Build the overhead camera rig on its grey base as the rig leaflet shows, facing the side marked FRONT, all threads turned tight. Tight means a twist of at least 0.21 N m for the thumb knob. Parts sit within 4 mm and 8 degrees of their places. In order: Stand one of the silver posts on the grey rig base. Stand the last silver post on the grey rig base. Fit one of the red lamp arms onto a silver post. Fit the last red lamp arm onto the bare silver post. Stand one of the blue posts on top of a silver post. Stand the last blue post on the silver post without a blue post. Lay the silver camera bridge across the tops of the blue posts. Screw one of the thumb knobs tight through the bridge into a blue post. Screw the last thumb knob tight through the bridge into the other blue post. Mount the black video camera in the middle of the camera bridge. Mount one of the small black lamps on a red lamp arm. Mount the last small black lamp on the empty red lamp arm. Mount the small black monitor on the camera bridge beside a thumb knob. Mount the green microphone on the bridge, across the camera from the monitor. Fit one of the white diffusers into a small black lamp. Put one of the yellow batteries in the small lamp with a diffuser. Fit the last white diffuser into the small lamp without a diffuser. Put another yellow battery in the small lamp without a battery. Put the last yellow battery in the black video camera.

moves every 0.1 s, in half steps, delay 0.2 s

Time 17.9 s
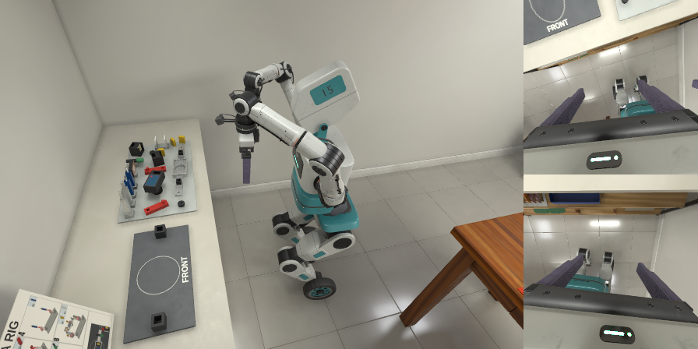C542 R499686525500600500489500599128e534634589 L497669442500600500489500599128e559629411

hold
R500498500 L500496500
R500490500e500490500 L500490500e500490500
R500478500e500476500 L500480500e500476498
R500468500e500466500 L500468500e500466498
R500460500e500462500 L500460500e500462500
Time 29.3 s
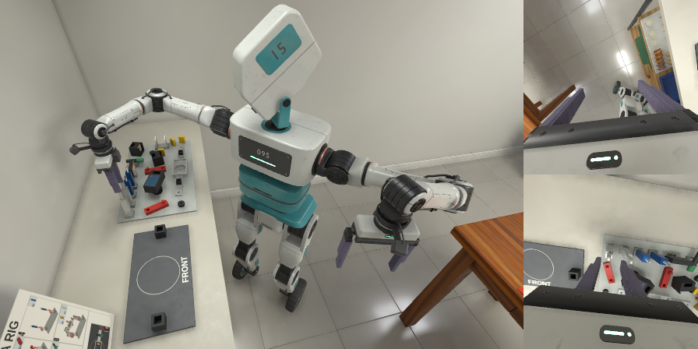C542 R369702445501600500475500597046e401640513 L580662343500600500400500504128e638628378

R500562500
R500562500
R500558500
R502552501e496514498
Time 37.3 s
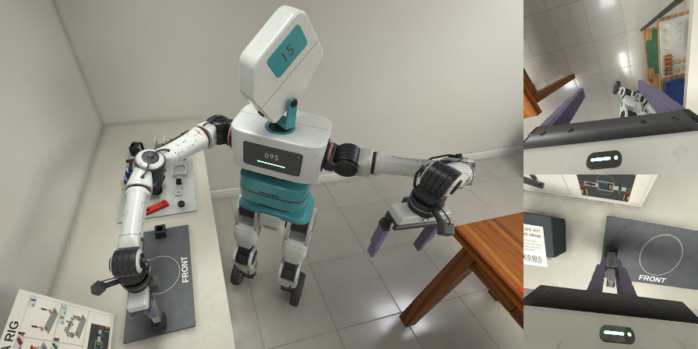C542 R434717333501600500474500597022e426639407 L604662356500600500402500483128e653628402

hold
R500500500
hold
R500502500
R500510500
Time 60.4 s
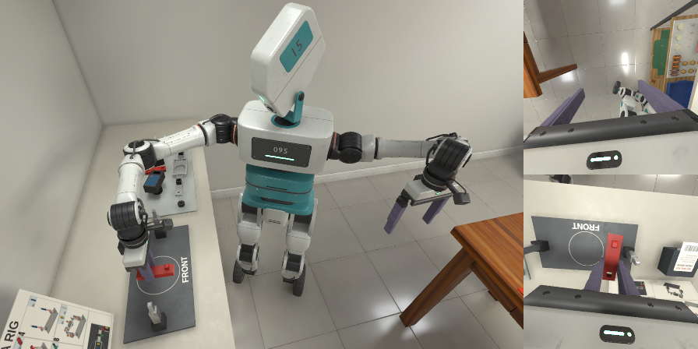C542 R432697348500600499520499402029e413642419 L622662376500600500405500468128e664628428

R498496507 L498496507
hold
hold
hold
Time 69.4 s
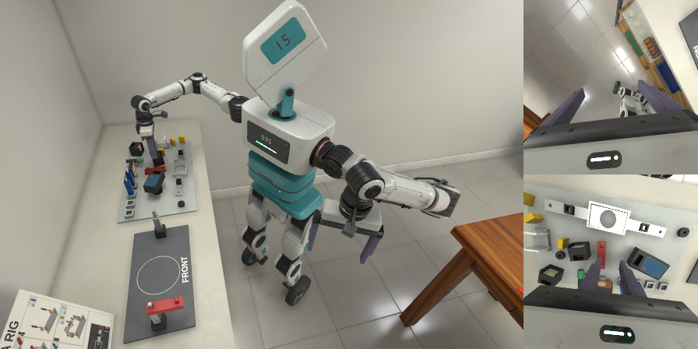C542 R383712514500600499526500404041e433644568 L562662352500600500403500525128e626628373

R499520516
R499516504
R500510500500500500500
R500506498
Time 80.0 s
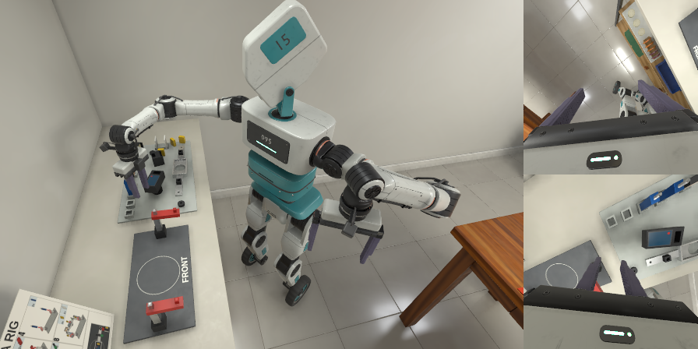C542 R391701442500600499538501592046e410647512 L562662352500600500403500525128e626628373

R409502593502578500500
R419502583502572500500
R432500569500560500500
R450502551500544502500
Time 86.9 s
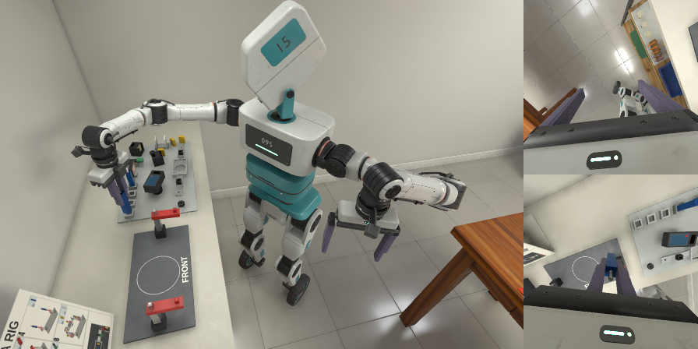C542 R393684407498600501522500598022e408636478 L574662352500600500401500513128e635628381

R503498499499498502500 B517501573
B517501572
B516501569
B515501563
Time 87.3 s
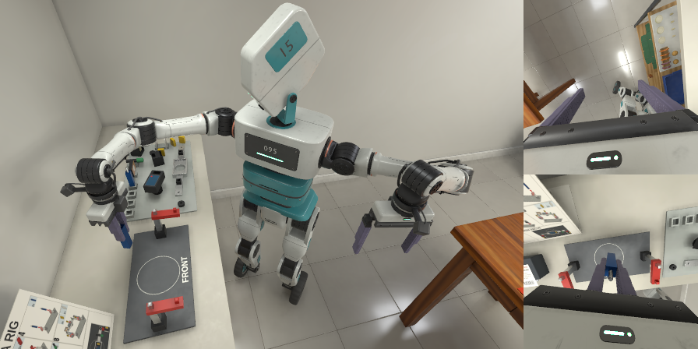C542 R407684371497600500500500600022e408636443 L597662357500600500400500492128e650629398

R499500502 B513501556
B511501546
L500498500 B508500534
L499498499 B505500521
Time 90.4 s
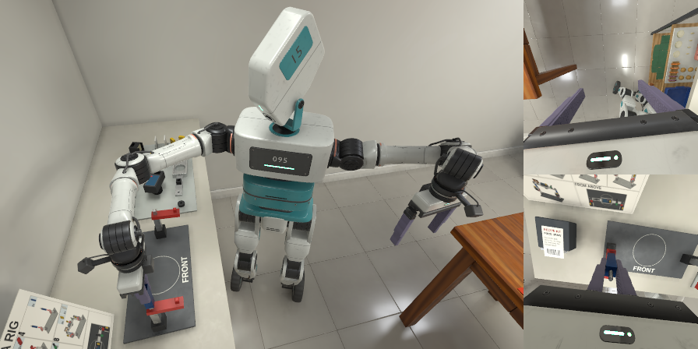C542 R434692333497600499475500597022e414640404 L622662369500600500406500465128e663628423

R499522501
R499516501
R500508500
hold
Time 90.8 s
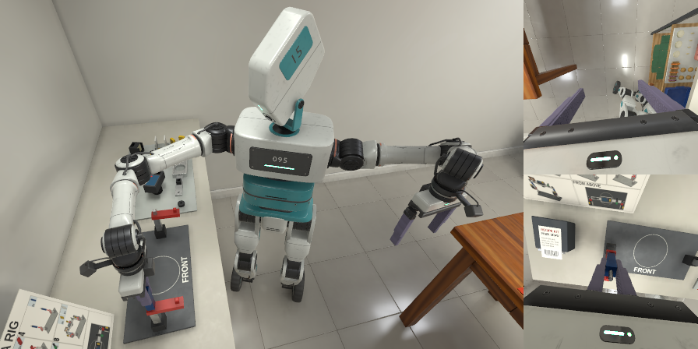C542 R434696333498600499475500597022e414641404 L622662369500600500406500465128e663628423

hold
R500502500500500500516
hold
hold
hold
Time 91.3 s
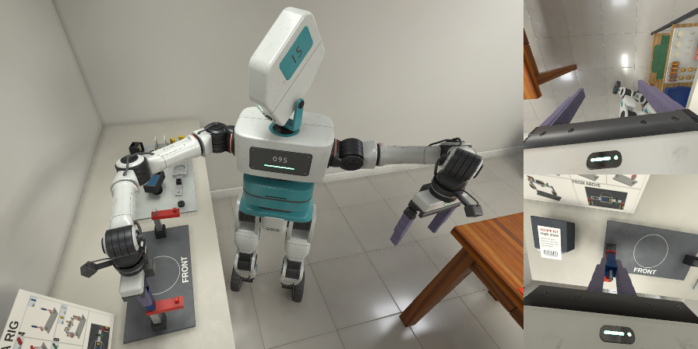C542 R434696333497600499475500597022e414641404 L622662369500600500406500465128e663628423

hold
hold
R500488500
R500466500
R501440499
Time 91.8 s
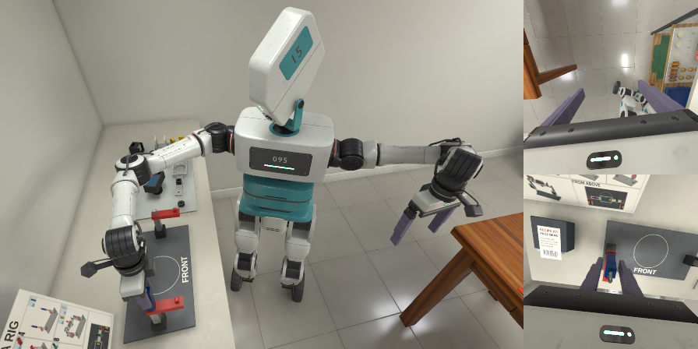C542 R434696333497600499475500597038e414642404 L622662369500600500406500465128e663628423

R501420499
R493414504500504500500e511456495
R483422511500508500500e504446507
R467450523501516499508e490458521
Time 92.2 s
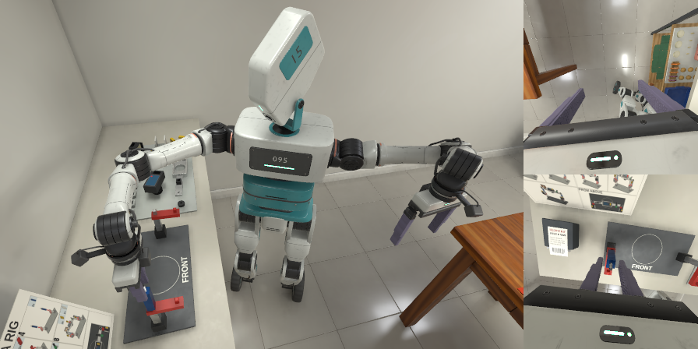C542 R434682333498600499475501597038e416636403 L622662369500600500406500465128e663628423

R445490535501526499500e468492539
R427528548501534499500e452516551
R416552554501540499500
R411564557500542500500
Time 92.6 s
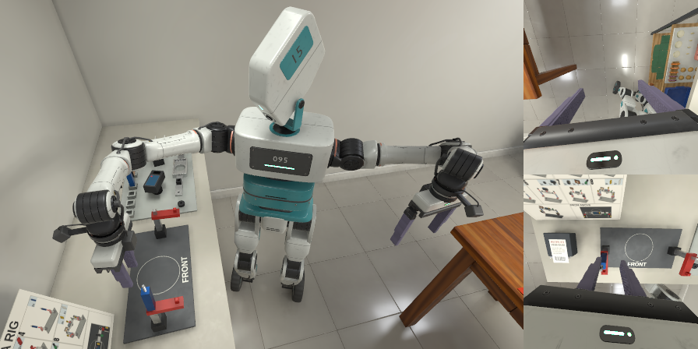C542 R425674339498600499490500600046e413629408 L622662369500600500406500465128e663628423

R409566558500544500500
R409566558500544497500
R411566557500544497500
R415562556500540500500
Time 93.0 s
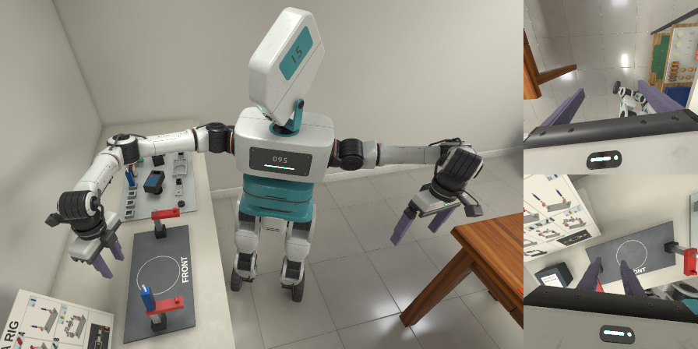C542 R405688352499600500523500597046e401636423 L622662369500600500406500465128e662628423

R424556550500536500500
R439546541500530500500
R457532527500520500500
R477516514500512500500
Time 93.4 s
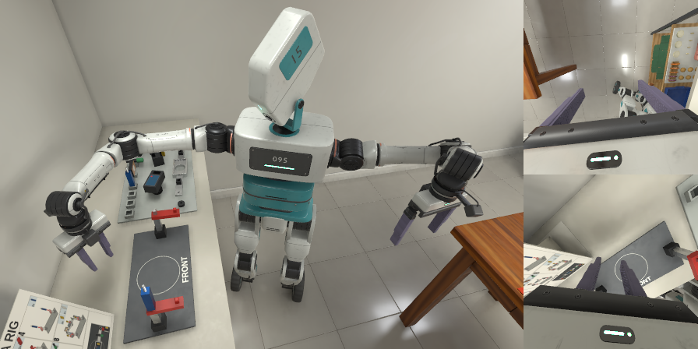C542 R387702363500600500551500586046e395642437 L622662369500600500406500465128e663628423

R491506505
hold
hold
B500500499
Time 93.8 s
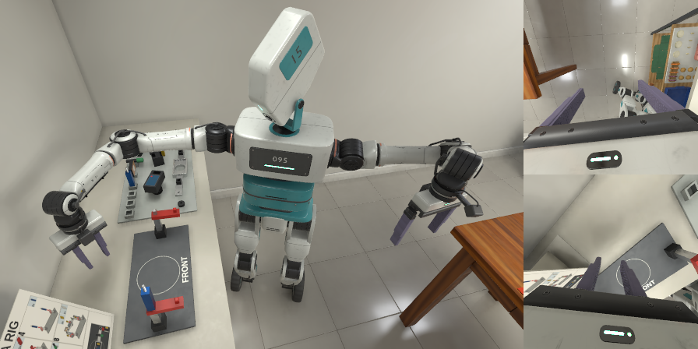C542 R382705366500600500558500582046e394643440 L622662369500600500406500465128e663628423

B500500494
B499500483
B499500470
R497500503 L497500500 B498500459
R497500503 B498500450
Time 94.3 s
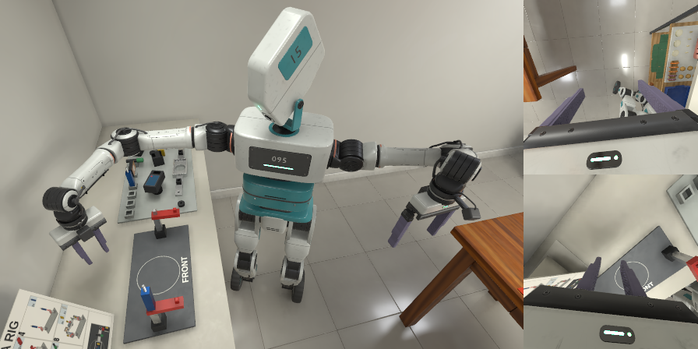C542 R379705372500600500560500580046e394643443 L619662366500600500405500469128e662628420

B498500441
L498500499 B498500434
R499500502 B497500429
B497500426
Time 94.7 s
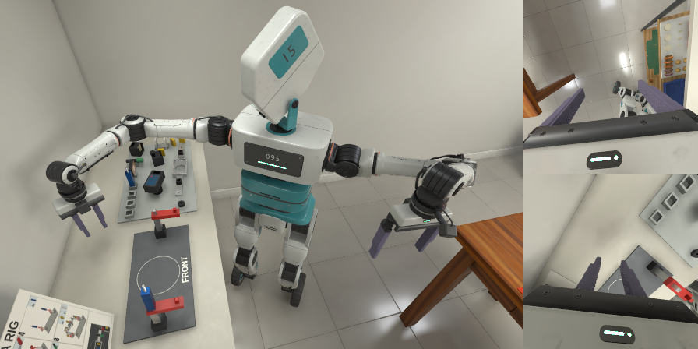C542 R366705399500600500573500569046e393643466 L602662353500600500401500485128e654628401

B497501425
B497501427
B497500430
B498500435
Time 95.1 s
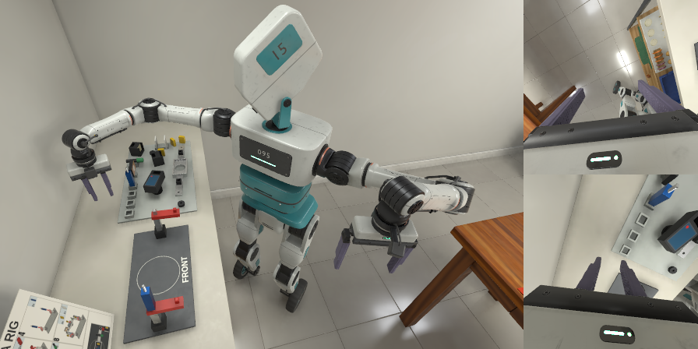C542 R357705440500600500587500550046e398643498 L575662341500600500400500508128e637627376

B498500441
B498500450
R502500498 L502500500 B499500460
B499500471
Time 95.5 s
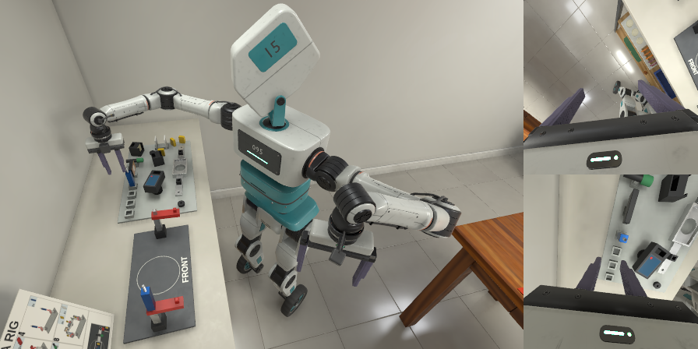C542 R356705475500600500595500532046e408643526 L551662336500600500404500527128e618627357

R500500498 L502500498 B499500483
R498500496
hold
R500500498
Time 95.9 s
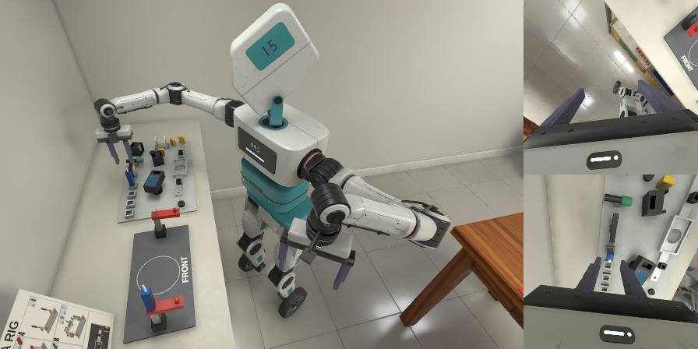C542 R358705489500600500597500525046e415644538 L542662335500600500406500534128e608628350

hold
hold
R500500500
hold
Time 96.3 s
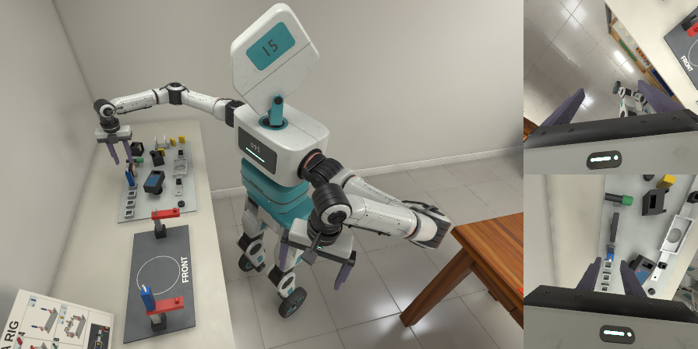C542 R358705488500600500597500525046e414644537 L542662335500600500406500534128e608628350

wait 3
R500516498
R498534496
R498548496
R500554498
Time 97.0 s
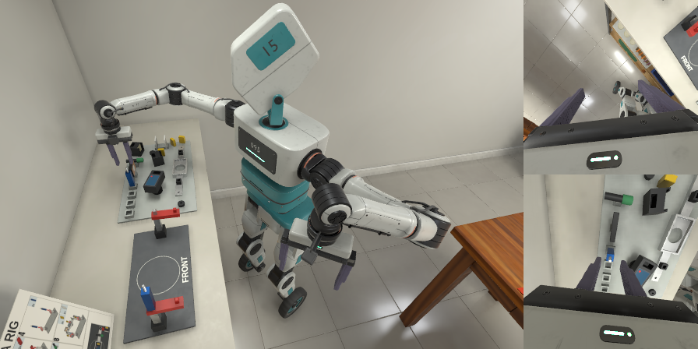C542 R358707488500600500597500525046e415644537 L542662335500600500406500534128e608628350

R500556500
R500556500
R500552500
R500544500
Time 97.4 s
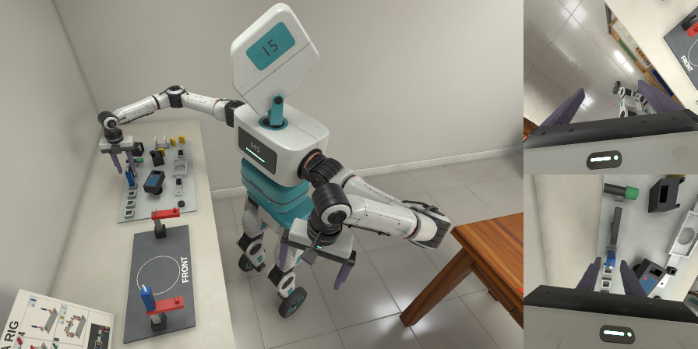C542 R358719488500600500597500525046e414647537 L542662335500600500406500534128e608628350

R500534502
R500526500
R500514500
hold
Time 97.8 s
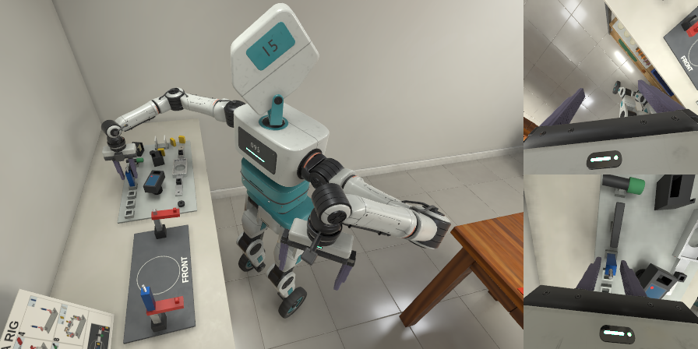C542 R358729488500600500597500525046e414649536 L542662335500600500406500534128e608628350

hold
R500500500500498500460
R500500500500498500460
R500500500500500500460
R500500500500500500460
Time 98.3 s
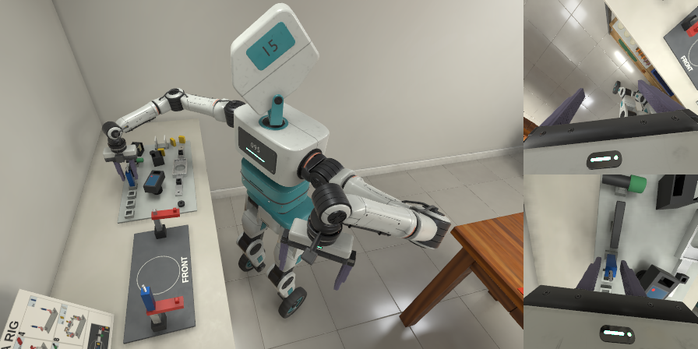C542 R358730488500600500597500526046e414650536 L542662335500600500406500534128e608628350

hold
hold
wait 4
R500476500
R500450500
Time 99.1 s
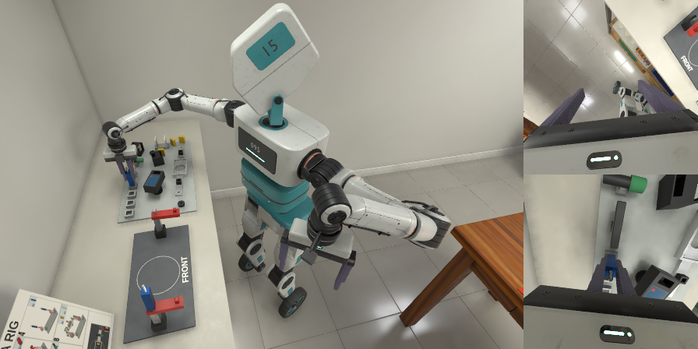C542 R358730488500600500597500526022e414650536 L542662335500600500406500534128e608628350

R500424500
R502410500
R500402500
R500402498
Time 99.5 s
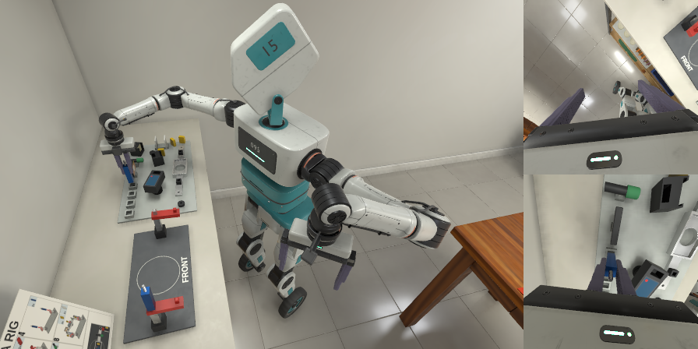C542 R358717488500600500597500526022e414648537 L542662335500600500406500534128e608628350

R505404492e497468490
R514408483e495470487
R532422461
R553440435
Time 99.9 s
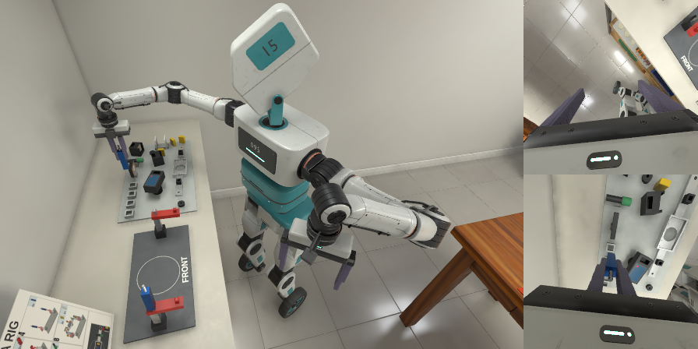C542 R359695487500600500597500526022e414642536 L542662335500600500406500534128e608628350

R568462415500500500500
R577482404
R583492401500500500500
R583492401e487484454
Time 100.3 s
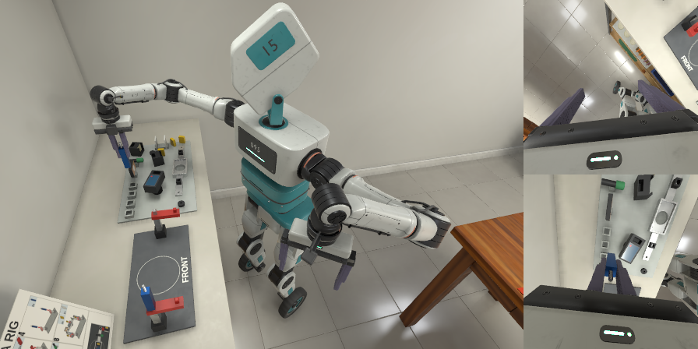C542 R371684471499600500597501526022e412638532 L542662335500600500406500534128e608628350

R583492401498500500500
R581490400
R581492400498500500500
R581492402
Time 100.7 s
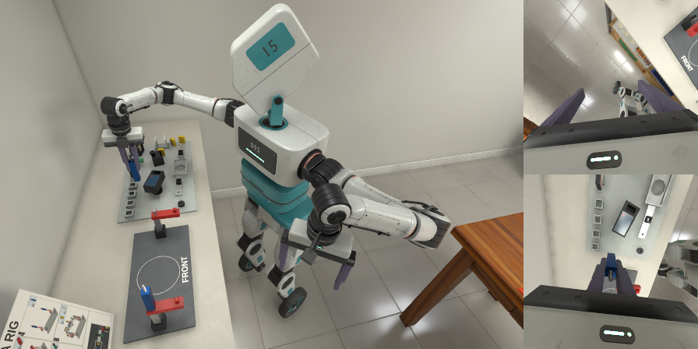C542 R390682449498600500597502526022e409635521 L542662335500600500406500534128e608628350

R572492413
R560494428
R539502454498500500500
R521510476
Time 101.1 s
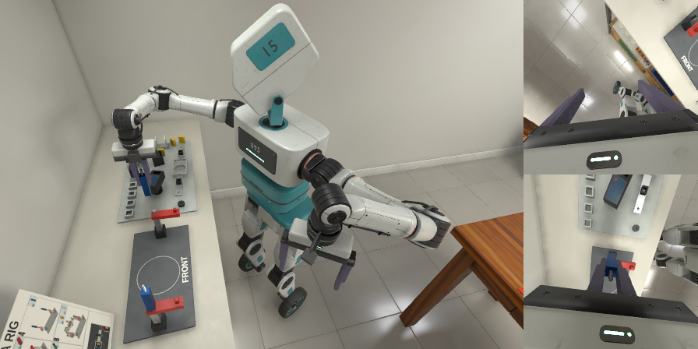C542 R406680429498600500597502526022e407633504 L542662335500600500406500534128e608628350

R507514491
R500512496
R500508500
R500504500
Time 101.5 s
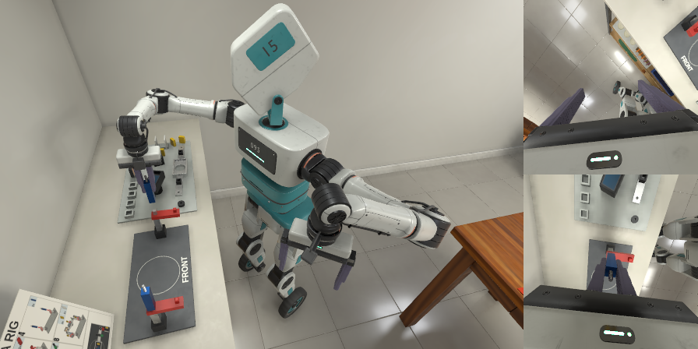C542 R411682424498600499597502526022e407633497 L542662335500600500406500534128e608628350

R500502500
R500502500
hold
hold
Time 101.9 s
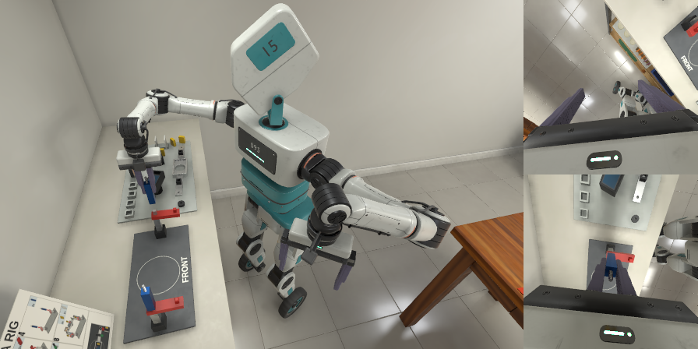C542 R411683424498600499597502526022e407633497 L542662335500600500406500534128e608628350

hold
R503508490
R506518479
R506518481
R503514490
